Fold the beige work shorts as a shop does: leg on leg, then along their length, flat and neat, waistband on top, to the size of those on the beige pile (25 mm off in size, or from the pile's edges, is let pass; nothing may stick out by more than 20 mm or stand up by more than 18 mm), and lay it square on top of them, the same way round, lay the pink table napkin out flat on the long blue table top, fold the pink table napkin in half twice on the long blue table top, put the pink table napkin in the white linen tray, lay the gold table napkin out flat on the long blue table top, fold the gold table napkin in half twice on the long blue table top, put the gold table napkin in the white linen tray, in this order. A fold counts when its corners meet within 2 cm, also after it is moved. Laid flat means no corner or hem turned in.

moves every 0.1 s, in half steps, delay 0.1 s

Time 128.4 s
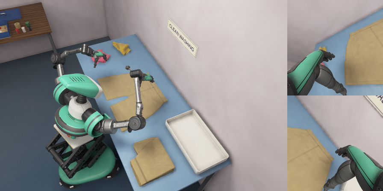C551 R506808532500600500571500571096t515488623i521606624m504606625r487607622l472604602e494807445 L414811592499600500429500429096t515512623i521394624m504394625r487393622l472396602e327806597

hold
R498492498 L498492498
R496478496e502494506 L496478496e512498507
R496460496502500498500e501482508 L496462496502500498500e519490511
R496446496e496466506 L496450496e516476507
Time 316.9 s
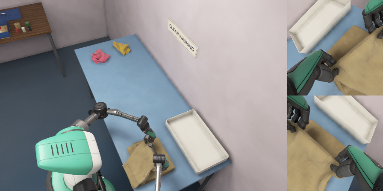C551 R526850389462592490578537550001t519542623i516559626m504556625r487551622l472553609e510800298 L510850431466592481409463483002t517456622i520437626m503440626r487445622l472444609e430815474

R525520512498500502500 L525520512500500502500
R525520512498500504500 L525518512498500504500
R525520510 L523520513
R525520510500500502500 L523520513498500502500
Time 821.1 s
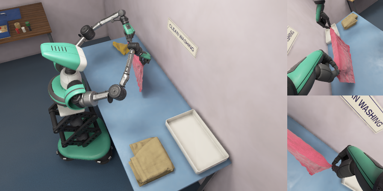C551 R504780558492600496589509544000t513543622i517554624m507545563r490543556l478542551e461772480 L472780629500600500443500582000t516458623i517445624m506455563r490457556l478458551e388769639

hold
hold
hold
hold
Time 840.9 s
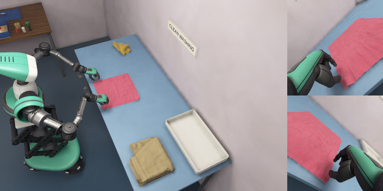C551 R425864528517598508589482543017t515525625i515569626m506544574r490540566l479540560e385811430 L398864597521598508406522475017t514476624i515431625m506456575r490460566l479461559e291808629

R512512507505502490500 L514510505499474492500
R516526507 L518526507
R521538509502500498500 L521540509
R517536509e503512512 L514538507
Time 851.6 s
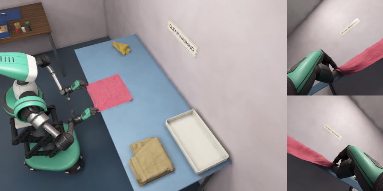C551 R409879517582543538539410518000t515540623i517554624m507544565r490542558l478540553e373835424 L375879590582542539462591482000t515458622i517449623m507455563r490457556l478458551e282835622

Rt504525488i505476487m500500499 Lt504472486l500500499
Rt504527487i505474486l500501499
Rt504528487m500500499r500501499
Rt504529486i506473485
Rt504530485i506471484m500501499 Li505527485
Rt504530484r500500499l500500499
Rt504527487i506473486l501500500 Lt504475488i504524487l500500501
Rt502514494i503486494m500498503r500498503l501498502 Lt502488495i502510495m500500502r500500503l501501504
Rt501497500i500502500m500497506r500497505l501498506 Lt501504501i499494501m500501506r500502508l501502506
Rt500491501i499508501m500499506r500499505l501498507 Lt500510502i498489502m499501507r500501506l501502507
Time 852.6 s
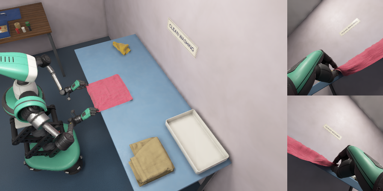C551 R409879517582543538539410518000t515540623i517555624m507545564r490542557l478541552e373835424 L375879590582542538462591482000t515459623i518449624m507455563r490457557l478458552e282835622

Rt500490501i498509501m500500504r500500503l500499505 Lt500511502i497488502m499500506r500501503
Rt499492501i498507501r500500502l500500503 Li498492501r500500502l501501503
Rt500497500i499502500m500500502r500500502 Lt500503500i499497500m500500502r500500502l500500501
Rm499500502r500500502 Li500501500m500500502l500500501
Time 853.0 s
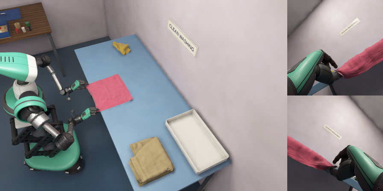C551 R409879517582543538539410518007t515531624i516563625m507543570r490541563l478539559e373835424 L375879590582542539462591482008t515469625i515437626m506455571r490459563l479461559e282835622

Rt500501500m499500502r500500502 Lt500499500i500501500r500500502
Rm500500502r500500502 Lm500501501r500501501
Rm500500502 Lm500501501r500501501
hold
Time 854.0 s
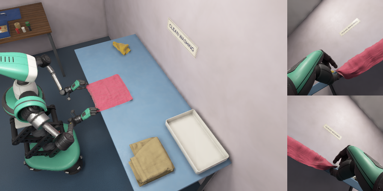C551 R409879517582543538539410518007t515531624i515563625m506543574r490541566l478539559e373835424 L375879590582542538462591482006t515469625i515438625m506456574r490460566l478461560e282835622

R492498497 L490498495
R492498497 L488498497
R492498497 L488498497
R492500497 L490500495
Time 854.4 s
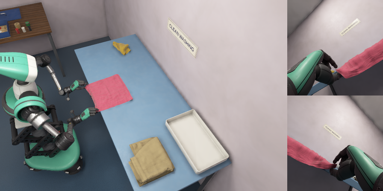C551 R407879517582543538539410518007t515531624i515563625m506543574r490541566l478539559e373835424 L373879589582542539462591482006t515469625i515438625m506456574r490460566l478461560e281834623

R492500497 L490500495
R494500496 L490500497
R496498496 L494498498
hold
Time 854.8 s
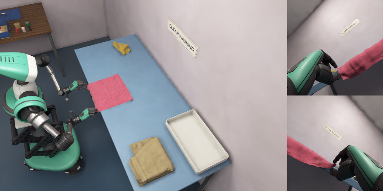C551 R406879516582543538539410518007t515531624i515563625m506543574r490541566l478539559e372835424 L371879588582542538462591482006t515469625i515438625m506456574r490460566l478461560e280834623

hold
L500500500
hold
hold
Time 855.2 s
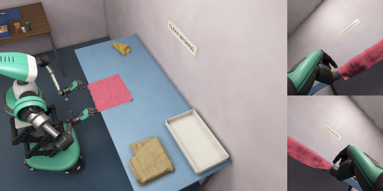C551 R405879516582543538539410518007t515531624i515563625m506543574r490541566l478539559e372835423 L371879588582542539462591482006t515469625i515438625m506456574r490460566l478461560e280834623

hold
hold
hold
R500500500
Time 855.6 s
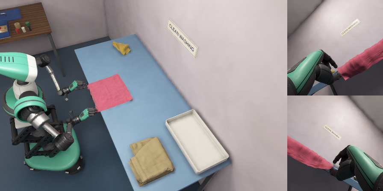C551 R405879516582543538539410518007t515531624i515563625m506543574r490541566l478539559e372835423 L371879588582542539462591482006t515469625i515438625m506456574r490460566l478461560e280834623

hold
hold
hold
hold
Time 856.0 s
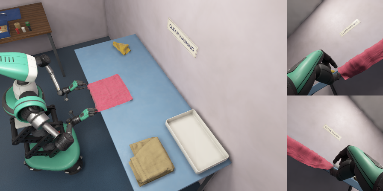C551 R405879516582543538539410518007t515531624i515563625m506543574r490541566l478539559e372835423 L371879588582542539462591482006t515469625i515438625m506456574r490460566l478461560e280834623

hold
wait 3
R498500506
R497500510
R495500512
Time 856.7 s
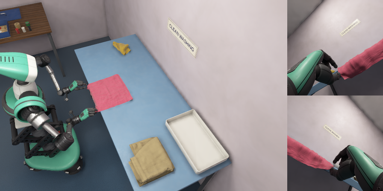C551 R405879516582543538539410518007t515531624i515563625m506543574r490541566l478539559e372835424 L371879588582542539462591482006t515469625i515438625m506456574r490460566l478461560e280834623

R497498512
R499498508
hold
hold
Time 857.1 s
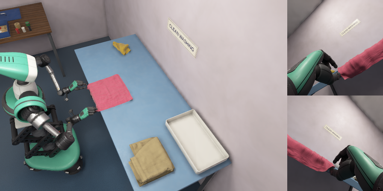C551 R405879519582543538539410518007t515531624i515563625m506543574r490541566l478539559e373836425 L371879588582542539462591482006t515469625i515438625m506456574r490460566l478461560e280834623

Rt500502500i500498500
Rt500504500i501496500
Rt500501500i500499500
Rt500508498i501492498m500500499r500500499l501500499
Rt500501500i500498500m500501500r500499500l501500500
Rt501505499i501495499
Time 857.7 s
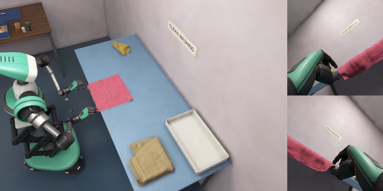C551 R405879519582543538539410518002t515535624i516559625m506543574r490541566l479539559e373836425 L371879588582542539462591482006t515469625i515438625m506456574r490460566l478461560e280834623

Rt501511496i502489496m500500497r500500498l500500498
Rt500499500i500499500m500500501r500500501l500500501
Rt500506498i501494498m500500499r500500499l500500499
Rt502518493i503482492m500500498r500501498l500500498
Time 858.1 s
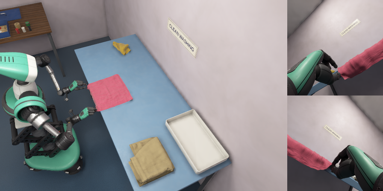C551 R405879519582543538539410518000t516540623i517553624m506544572r490540565l479539558e373836425 L371879588582542539462591482006t515469625i515438625m506456574r490460566l478461560e280834623

Rt504529485i506473484r500500497
Ri505473484m500500497r500500497l501500497
Rt504527486m500500497r500500497l501501498
Rm500500497l501501498
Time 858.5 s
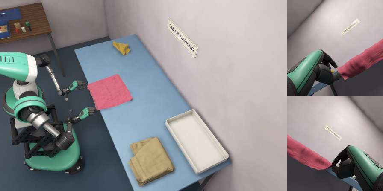C551 R405879519582543538539410518000t514543621i517551623m506544570r490540562l479539556e373836425 L371879588582542539462591482006t515469625i515438625m506456574r490460566l478461560e280834623

Rm500500497r500500497l500500498
Rm500500497r500501497l500500498
Rt506526487i505474485m500500497l500500498
Rm500500497r500501498l500501498
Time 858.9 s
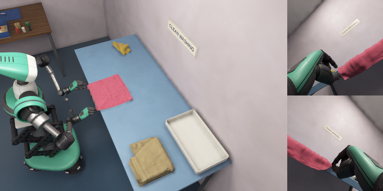C551 R405879519582543538539410518000t513543621i517551623m506544566r490541558l479540553e373836425 L371879588582542539462591482006t515469625i515438625m506456574r490460566l478461560e280834623

Rr500501498
Rm500501498
Ri505473484r499501499l500501499
Rr499501499 Lt501502500i500498500
L498502498502500496500i500497500
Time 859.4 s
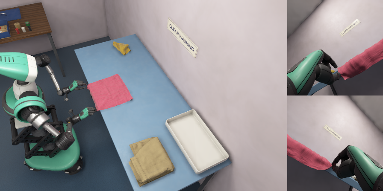C551 R405879519582543538539410518000t513543622i517551623m506545563r490542556l478541551e373836425 L371879588582542539462591482007t515469625i515438625m506456574r490460566l478461560e280834623

L496506496503500492500t500502500
L494512494505502488500t500507500i500493500
L493516492507502484500t500502500i500498500
L496516494509500479500t500507500i500494500
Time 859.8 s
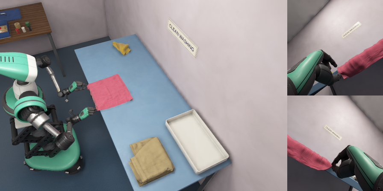C551 R405879519582543538539410518000t513543622i517551623m506545563r490543556l478542551e373836425 L370880587585535539468594485014t515473625i516433625m506456575r490460566l478461560e281836621

L500516494511500479500t500502500i499498500
L508514495507500486500t500507500i499493500
L516510499503500492500t500501500i500499500
L522506503t500506500i500494500
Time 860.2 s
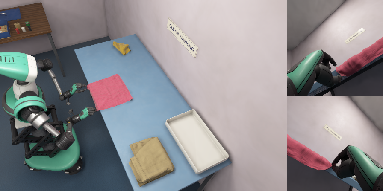C551 R405879519582543538539410518000t513543622i517551623m506545563r490543556l478542551e373836425 L371883586589522541480598491021t515478625i515428626m506456575r490460566l478461560e285842617

L524504506t500510500i500490500e520502495
L525502510t500512500i500488500
L523500511i500492500
L523498511
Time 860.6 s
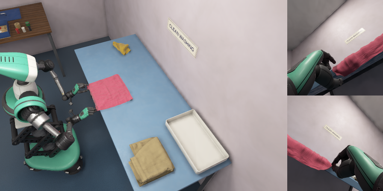C551 R405879519582543538539410518000t513543622i517551623m506545563r490543556l478542551e373836425 L375884588589521541481598491034t515487625i515419626m506456575r490460566l478461560e288843616

L519498509
L514498507
L508498505
L504498502
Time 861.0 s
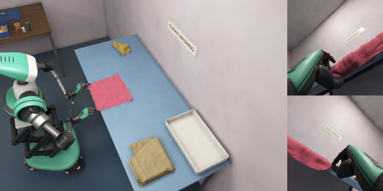C551 R405879519582543538539410518000t513543622i517551623m506545563r490543556l478542551e373836425 L380884590589521541481598491040t515491625i515416626m506456575r490460566l478461560e289843616

hold
L500500500
hold
Lt500498500i500502500
L500496500t500495500i500504500m500500499
L498494500t500498500i500501500
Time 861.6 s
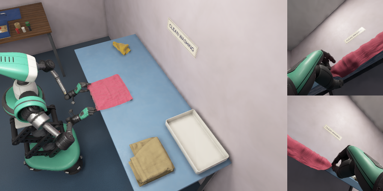C551 R405879519582543538539410518000t513543622i517551623m506545563r490543556l478542551e373836425 L380884590589521541481598491039t515490625i515417626m506456575r490460566l478461560e290843615

L496490498t500496500i500504500
L494488498t500495500i500506500
L492488497502498498500t501484498i501517498m500500498r500500497l501500498
L488490495t500498500i500503500m500500501r499500500l501500500
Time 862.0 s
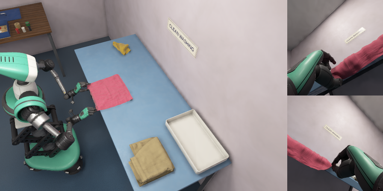C551 R405879519582543538539410518000t513543622i517551623m506545563r490543556l478542551e373836425 L379882590589521541481598491030t515484625i515423626m506456574r490460566l478461560e289842616

L486492493500500500500t500497500i500504500r500500501
L484494495t500499500i500502500m500500501r500500501l500500501
L484494495t501486497i501515497m500500498r500500498l500500498
L484494495t500497500i500503500m500501500r500500501l500501500
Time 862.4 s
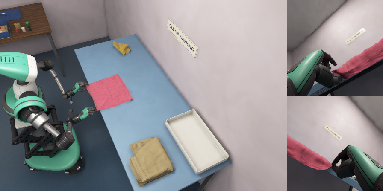C551 R405879519582543538539410518000t513543622i517551623m506545563r490543556l478542551e373836425 L376880589589521541481598491020t515478624i516430625m506456574r490460566l479461560e287841617

L486494495t499498501i499502501m500500501r500500501l500500501
L486494497t499501502i499499502l500500501
L490494499t500498500i500503500
L494496498t500497499
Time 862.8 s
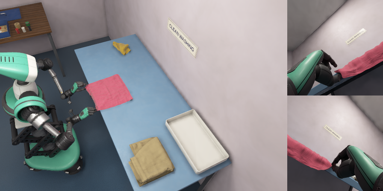C551 R405879519582543538539410518000t513543622i517551623m506545563r490543556l478542551e373836425 L373879588589521541481598491013t515473625i515435626m506456574r490460566l479461560e285841618

L496498498t501491498i501509498m500500498r500500498l500500498
Lt500499500i500501500m500500499r500499500l501500500
L500500500t500498500i500502500r500499500
Lt501493498i501507498m500500498r500500498l500500499
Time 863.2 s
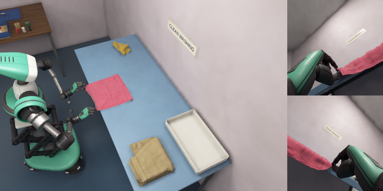C551 R405879519582543538539410518000t513543622i517551623m506545563r490543556l478542551e373836425 L372879588589521541481598491005t515468623i516440625m506456573r490460565l479461559e285840618

Lt500501500i499500500m500500501r500501500l500500501
Lt499502501i499496501l500500501
Lr500500502
hold
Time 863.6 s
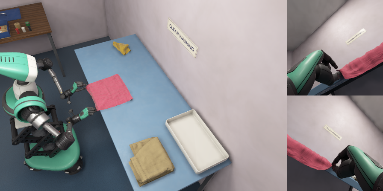C551 R405879519582543538539410518000t513543622i517551623m506545563r490543556l478542551e373836425 L372879588589521541481598491005t515468624i516440625m506456574r490460565l479461560e285840618

hold
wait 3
L502498496e510498499
L504498494
L505498492
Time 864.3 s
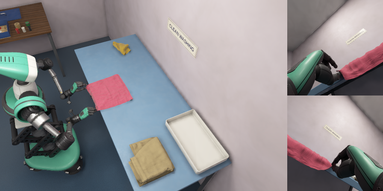C551 R405879519582543538539410518000t513543622i517551623m506545563r490543556l478542551e373836425 L372879587589521541481598491007t515469624i515438625m506456574r490460566l479461560e285840618

L506500494
L504500496
hold
hold
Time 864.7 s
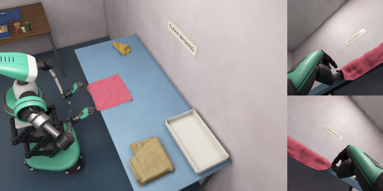C551 R405879519582543538539410518000t513543622i517551623m506545563r490543556l478542551e373836425 L374879586589521541481598491007t515469624i515438625m506456574r490460566l479461560e287841618

Lt500497500i500503500
Lt501496499i501504499l500500499
Lt501488497i502511497m500500498r500500498l500500498
Lt500499500i500501500m500501500r500500499l500500499
Lt501494498i501506498m500500499r500500499l500500499
Lt501489496i502511496m500500497r500500497l501499498
